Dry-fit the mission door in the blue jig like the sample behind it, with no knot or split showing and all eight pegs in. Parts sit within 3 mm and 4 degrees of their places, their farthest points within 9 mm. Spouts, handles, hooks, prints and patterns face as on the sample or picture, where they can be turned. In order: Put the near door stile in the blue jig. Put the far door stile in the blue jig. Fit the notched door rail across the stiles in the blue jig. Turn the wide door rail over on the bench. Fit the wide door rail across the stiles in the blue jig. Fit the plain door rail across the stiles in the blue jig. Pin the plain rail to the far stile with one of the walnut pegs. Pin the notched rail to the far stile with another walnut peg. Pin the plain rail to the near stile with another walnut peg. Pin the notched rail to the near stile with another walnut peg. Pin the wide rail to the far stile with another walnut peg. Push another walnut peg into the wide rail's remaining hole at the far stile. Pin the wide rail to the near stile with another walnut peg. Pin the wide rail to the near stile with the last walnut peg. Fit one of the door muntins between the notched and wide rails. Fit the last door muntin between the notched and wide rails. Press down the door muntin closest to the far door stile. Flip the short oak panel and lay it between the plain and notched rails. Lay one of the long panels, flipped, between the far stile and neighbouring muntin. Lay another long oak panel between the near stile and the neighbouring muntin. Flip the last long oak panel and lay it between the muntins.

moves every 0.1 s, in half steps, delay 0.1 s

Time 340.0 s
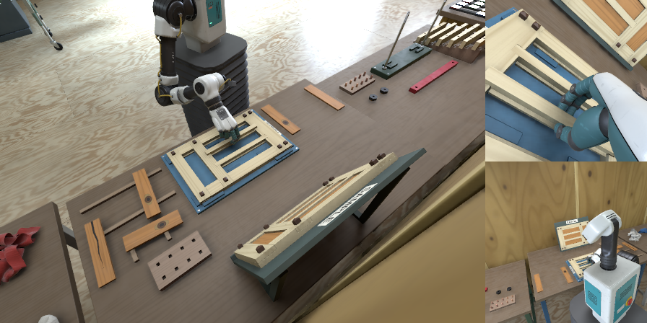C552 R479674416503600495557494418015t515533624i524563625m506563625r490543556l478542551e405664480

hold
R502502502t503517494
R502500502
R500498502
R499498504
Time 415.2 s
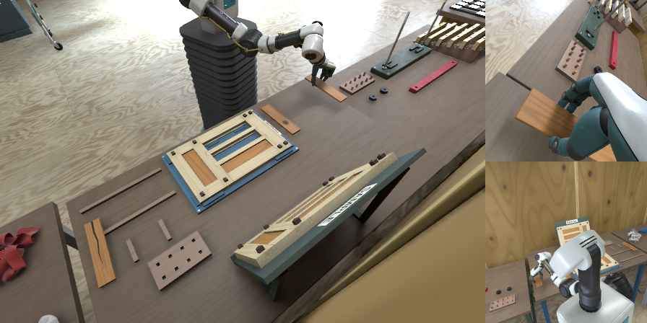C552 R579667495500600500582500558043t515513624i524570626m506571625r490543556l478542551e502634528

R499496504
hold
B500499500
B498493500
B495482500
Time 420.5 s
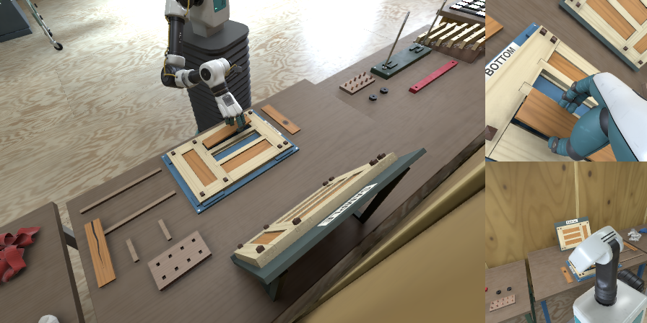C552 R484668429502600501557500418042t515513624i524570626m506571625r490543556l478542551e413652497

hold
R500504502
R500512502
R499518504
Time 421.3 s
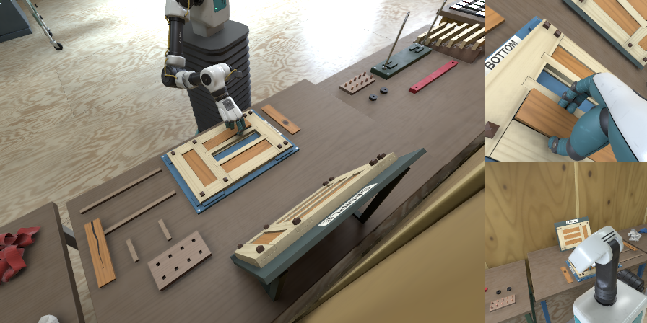C552 R484673429502600501557500418042t515513624i524570626m506571625r490543556l478542551e413653498

R498496500
hold
Rt500523496m500490496
hold
Rt500512499i499494499m500495499
Rt501500500i500501500m499500500
Rt500498500i500502500m500502500
Rt500496500i500504500m500504500
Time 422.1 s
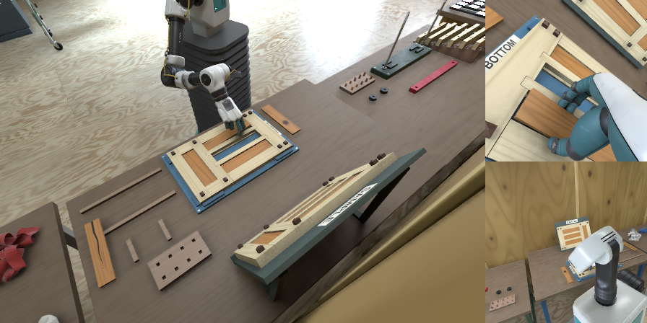C552 R483673428502600501557500418046t516511625i524572626m506572626r490543556l478542551e412653498

Rt499494500i500512500m500511500r500499502l500499501
Rt499497500i500510500r500496504l500500503
Rt499503500r500499505l500499504
Rr500499503l501498506
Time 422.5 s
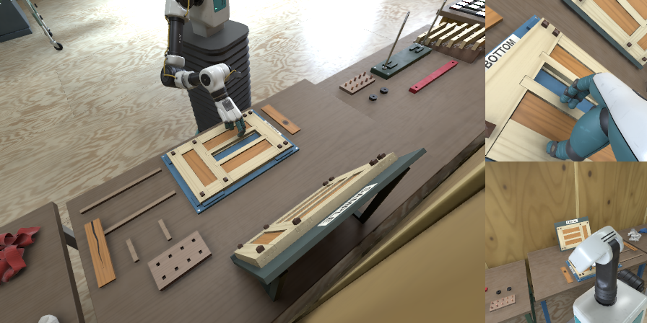C552 R483673428502600501557500418060t515507625i524581626m506581626r490541558l478541553e412653498

R501492504i499500500m501500500r500501505
R501480504m500499500l500499502
R500470502t500501500l500500502
R500468502r500500502
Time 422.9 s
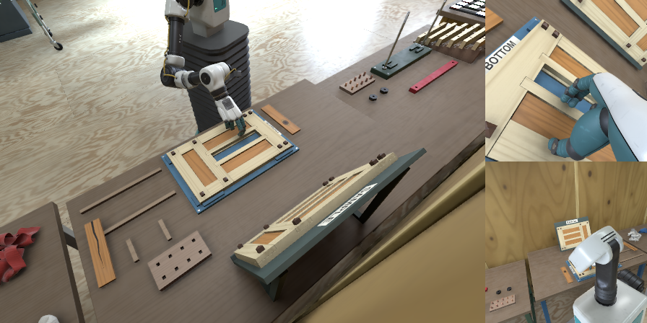C552 R483671428502600501557500418056t515511625i523582626m506582626r490541564l478539557e412652498

R500474502
Rl501500501
Rr500499501
hold
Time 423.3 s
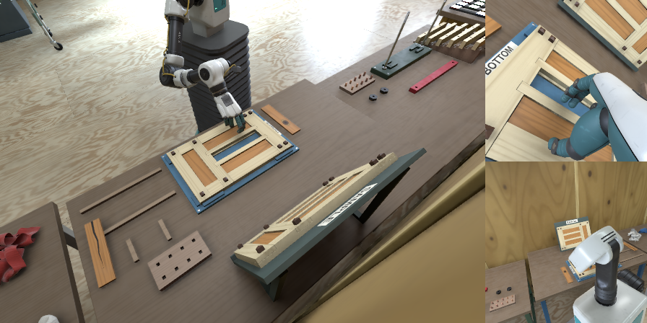C552 R483667428502600501557500418055t515512625i523582626m506582626r490541565l479539559e412651496

R502496502
hold
Rt500498500i500503500m500495498
Rt500490501i497511501m499481489
Rt500482500i495517500m499468471
Rt500480499i493517499m500468457
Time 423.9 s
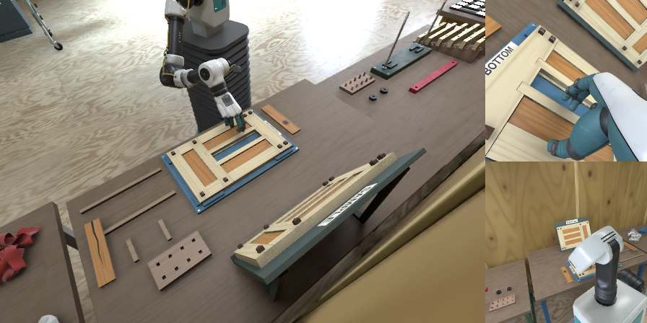C552 R483667428502600501557500418058t515506625i522589627m505569619r490540566l479539559e412651496

Rt500485498i494513497m501483463
Ri498507498m500494477
Ri498503499m501499491
hold
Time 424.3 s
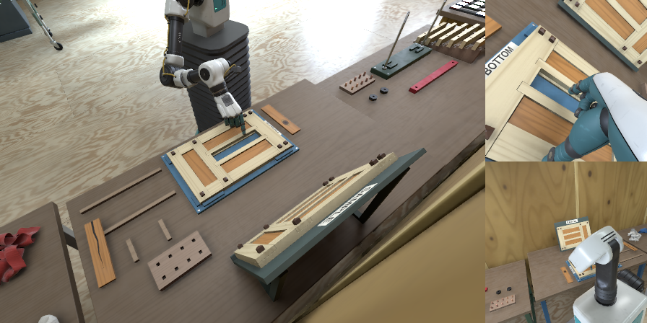C552 R483667428502600501557500418071t515489623i516605624m506544577r490540566l479539559e412651496

R501496504500498500500t500510501i499494501
R507494506500494500500t500516501i500489501
R514490509500486500500t500515501i500486501
R532492515500472500500t500512500i500487500
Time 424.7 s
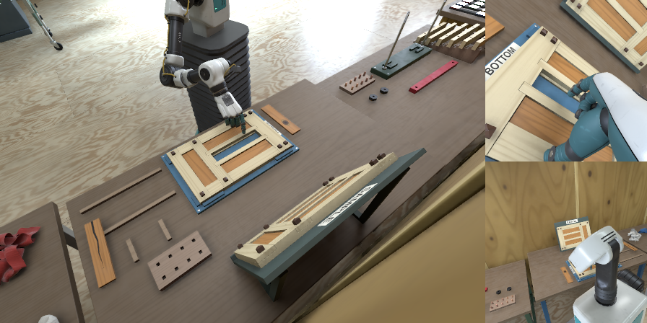C552 R484667429502600501560500420052t515502624i515594625m506544575r490540566l479539559e413651495

R546494522498456500500t500504500i500495500
R559496529498444500500t501515499i501486500m500500497r500500498l500500499
R565496532498438500500t500506500i500495500m500500499r499500500l500499500
R570494536500436500500t501516499i501484499m500500498r500500498l500500498
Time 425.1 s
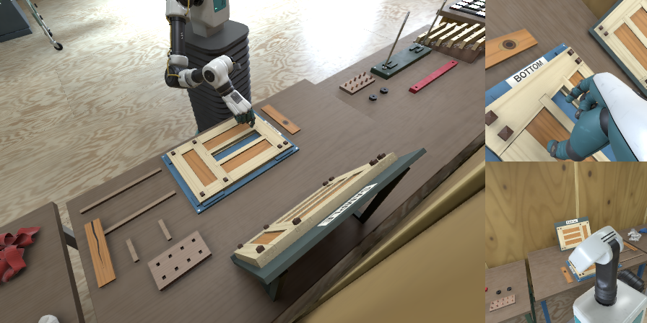C552 R493667433501600501581500441037t515512624i515583625m506544573r490540565l479539559e418652495

R568496535500434500500t499495500i499503500m500500501r500500501l500500501
R568496535500434500500t500494500m500500501
R568496533498434500500
R568494535498434500500i500503500
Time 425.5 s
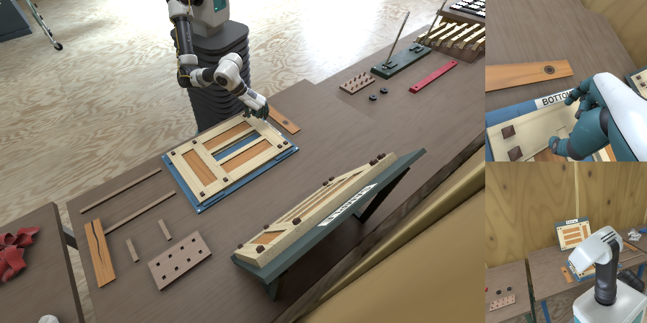C552 R508667440500600501599500487038t515511624i515583625m506544574r490540566l478539560e436651494

R568496535498434500500
R566496535498436500500
R566496535498436500500
R563496532498440500500
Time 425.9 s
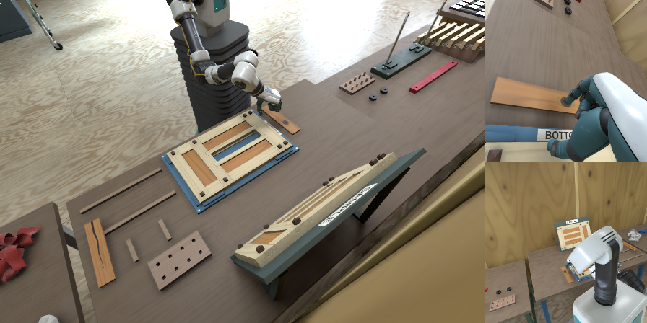C552 R522667447500600501595500532039t515510624i515584625m506544574r490540566l478539560e454646494

R553500528500448500500
R538512523500462500500
R521524515500476500500
R508532508
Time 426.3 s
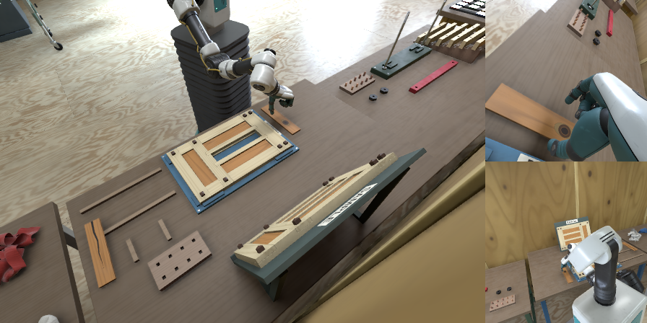C552 R530670451499600501582500557039t515510624i515584625m506544574r490540566l478539560e466640495

R503528503
R500520502
hold
hold
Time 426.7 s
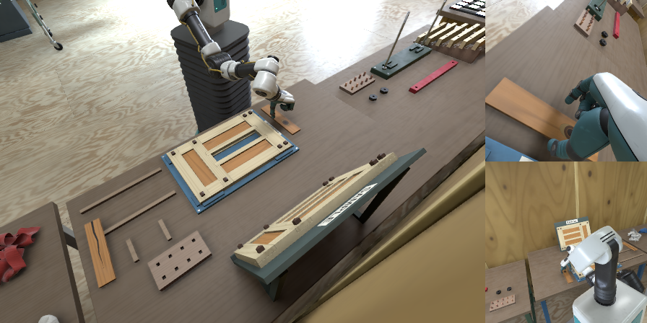C552 R531674451500600501581500558039t515510624i515584625m506544574r490540566l478539560e466640495

hold
R500506502498500500500
R500518502
R499526504
R499526504
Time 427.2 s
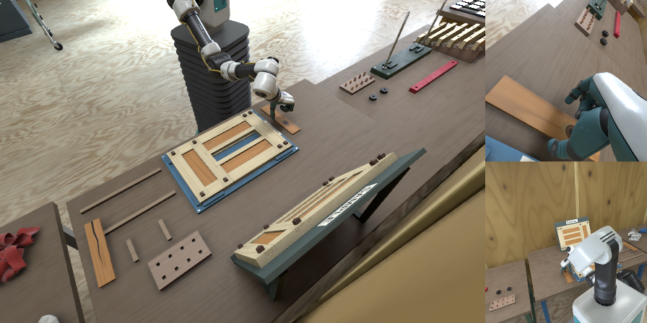C552 R531676451500600500581500558039t515510624i515584625m506544574r490540566l478539560e466641496

R500522502
R500516502
R500506502
hold
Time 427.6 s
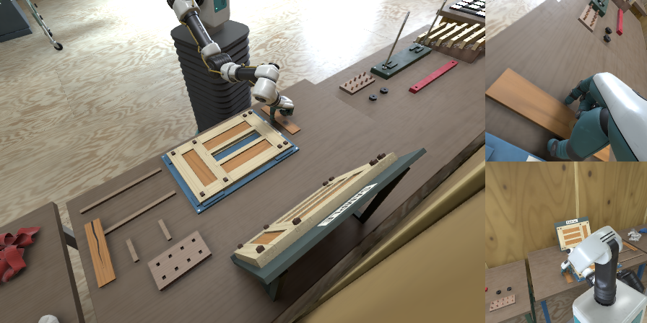C552 R531681451500600500581500558039t515510624i515584625m506544574r490540566l478539560e466642496

Ri500501500
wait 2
R499502504498500500500
hold
Rt499500500
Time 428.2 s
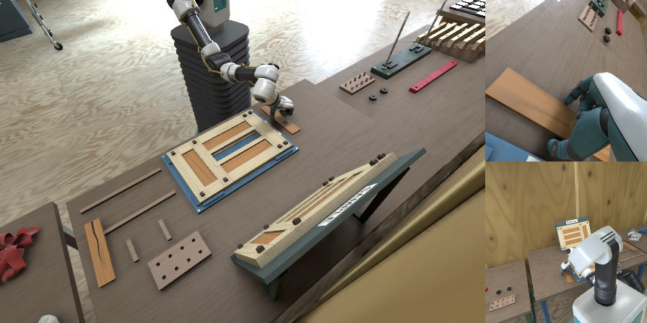C552 R531681451501600500581500558040t515509624i515583625m506544574r490540566l478539560e465642496

Ri500502500
hold
Rt499500501
hold
Rt500505500i500495500
Rt500503500i500495500
hold
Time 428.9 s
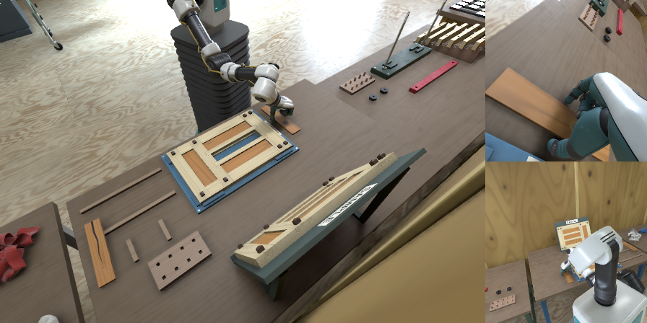C552 R531681451500600499581500558038t515511625i515582625m506544574r490540566l478539560e466642497

Rt500504500i500495500
Ri500495500
Ri500495500
Ri501495500
Rt500504500i501495500
hold
Rt500501500i500498500
Rt500507499i500493499m500500499r500500499l501500499
Rt500512499i501488499m500500497r500500497l501500497
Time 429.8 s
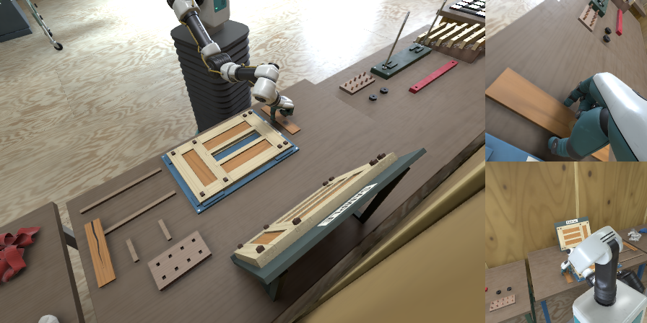C552 R531681451501600499581500558033t515512625i515578625m506544574r490540566l479539560e465642497

R499494504t501514498i502486498
R499476504t501514498i502488498m500500497r500500497
R500452502500500498500t501513498i501487498m500500497r500500497l501500498
R498430502m500500497l501500498
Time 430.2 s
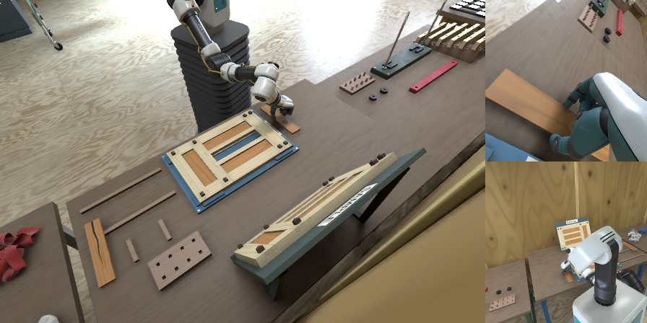C552 R531679451500600499581500558028t515516624i516574625m506544571r490540563l479539557e465642497

R490420492498510500500m500500497r500500497l500500498
R475414476500526500500m500500497r500500497l500500498
R458416456500542500500
R447422441500554500500m500500497r500501497l500501498
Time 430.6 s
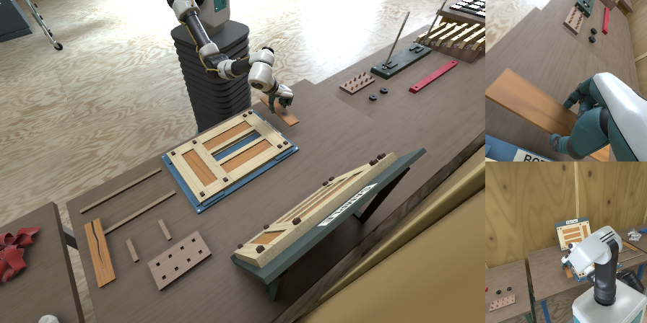C552 R528664448501600499587500549028t515516624i515574625m506544567r490540559l479539554e463640494

R443434434500562500500
R439446433500566500500
R439458433500566500500m500501498r499501499l500501498
R441472434500564500500
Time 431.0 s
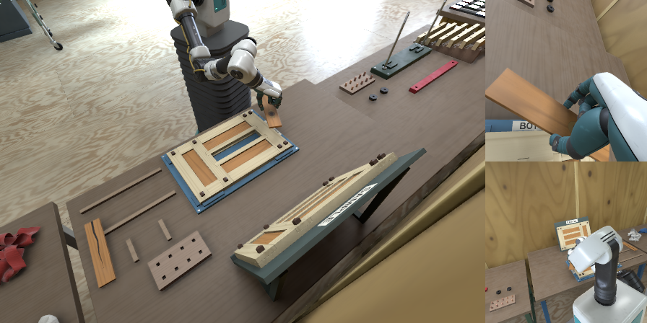C552 R516652434501600499600499509028t515516624i515574625m506544564r490541557l479540552e452640487

R441488434500564500500
R441506434500564500500r500502499
R439522433500564500500
R439536433500564502500
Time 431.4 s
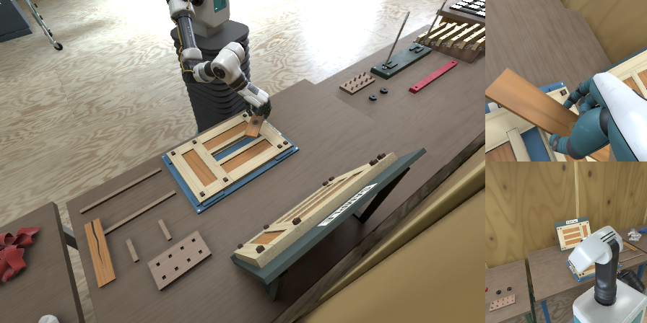C552 R505651420500600499594499465028t515516624i515574625m506545563r490542556l478541551e441640484

R440548436500564502500
R442556438498562502500
R450562446498554500500
R462562459498542500500
